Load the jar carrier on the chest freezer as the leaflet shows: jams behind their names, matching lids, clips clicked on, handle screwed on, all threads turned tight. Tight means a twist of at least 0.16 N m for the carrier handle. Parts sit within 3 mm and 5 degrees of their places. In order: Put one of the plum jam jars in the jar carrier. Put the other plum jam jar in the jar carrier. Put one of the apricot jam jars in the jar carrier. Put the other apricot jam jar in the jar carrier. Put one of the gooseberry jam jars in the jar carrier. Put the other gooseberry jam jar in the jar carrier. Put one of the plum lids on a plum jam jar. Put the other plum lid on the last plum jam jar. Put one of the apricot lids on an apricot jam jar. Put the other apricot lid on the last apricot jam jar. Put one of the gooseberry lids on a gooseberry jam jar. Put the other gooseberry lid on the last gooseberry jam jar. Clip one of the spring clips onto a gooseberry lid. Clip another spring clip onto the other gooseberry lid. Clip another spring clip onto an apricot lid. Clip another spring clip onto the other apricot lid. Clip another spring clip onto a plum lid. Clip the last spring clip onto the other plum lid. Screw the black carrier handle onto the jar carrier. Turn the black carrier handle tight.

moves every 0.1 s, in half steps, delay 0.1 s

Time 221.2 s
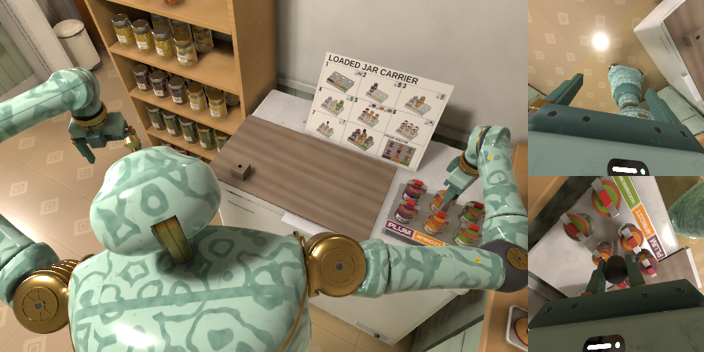C553 R620704380500600500411500455032e601655310 L399663388499600500599501510110e346614340

R498498499499604502500
R497498500499606502500
R498498499500606500500
R498498499500600500500e499510504
R498498499500566500500
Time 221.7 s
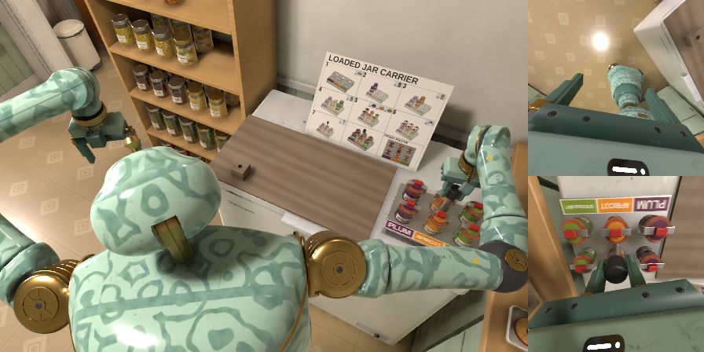C553 R620703380500600500411500546033e601657310 L399663388499600500599501510110e346614340

hold
hold
hold
R498500499500504500523
hold
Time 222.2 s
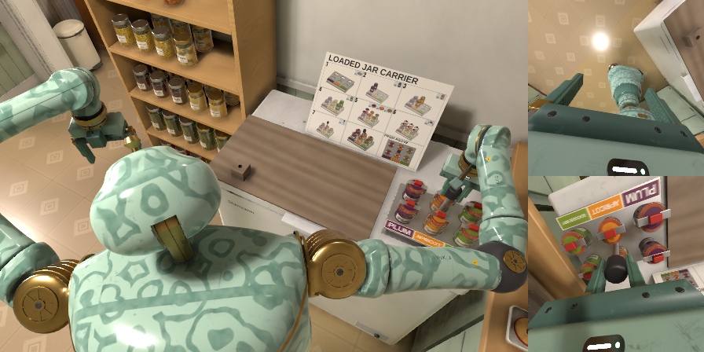C553 R620703380500600500417500555034e601657311 L399663388499600500599501510110e346614340

hold
R500498500
R500490500500494500540
R500476500500486500540
R501454498500480500524
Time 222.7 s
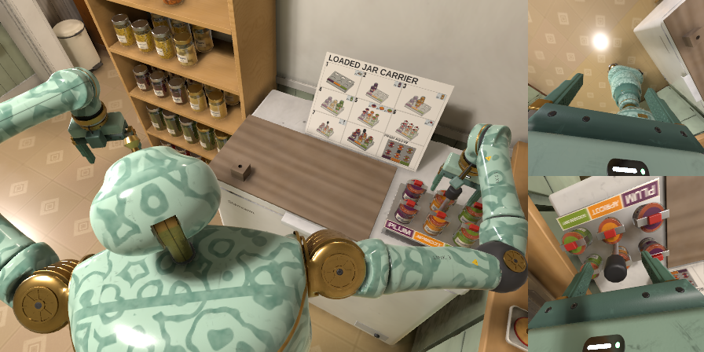C553 R620701380500600500415500552096e601657311 L399663388499600500599501510110e346614340

R501434498500478500500
R492420494500478500500
R480412483498478499500
R465420474498478499500
R453440466499478502500e503482474
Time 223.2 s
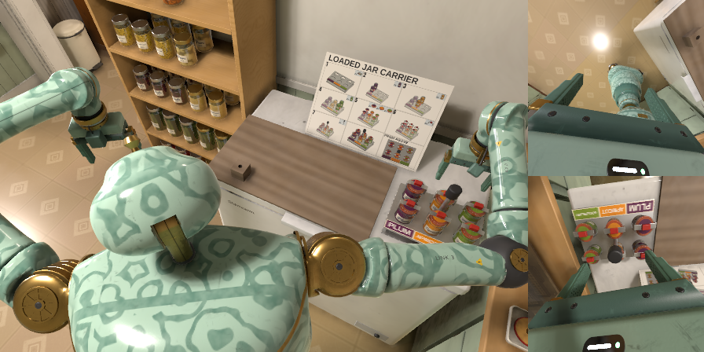C553 R616681377500600501406500534110e601652310 L399663388499600500599501510110e346614340

R454462465499478502500e500480469 Le500500500
R466476472497478500500e498484477
R478486482497482500500e499490486
R489494494e499492494
hold
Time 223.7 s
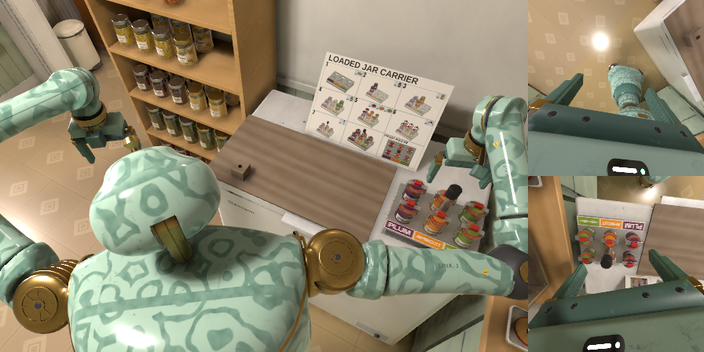C553 R608675371500600500402500518110e601648305 L399663388499600500599501510110e346614340

hold
hold
hold
hold
hold
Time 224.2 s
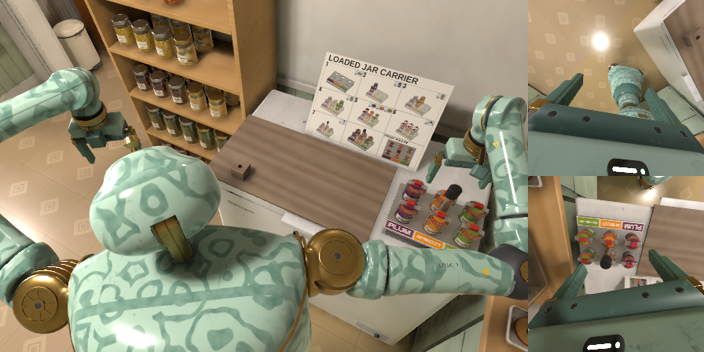C553 R608675371500600500402500518110e601648305 L399663388499600500599501510110e346614340

hold
hold
hold
hold
hold
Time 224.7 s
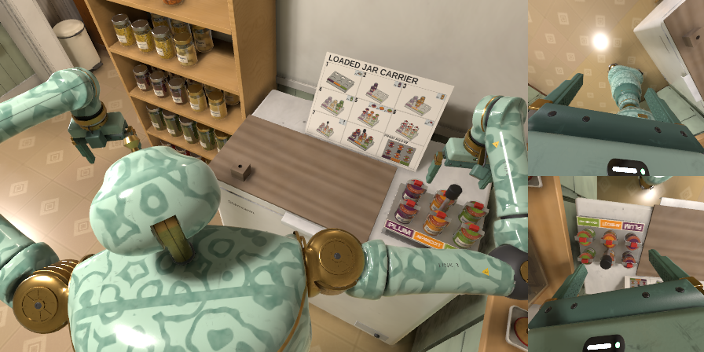C553 R608675371500600500402500518110e601648305 L399663388499600500599501510110e346614340

done
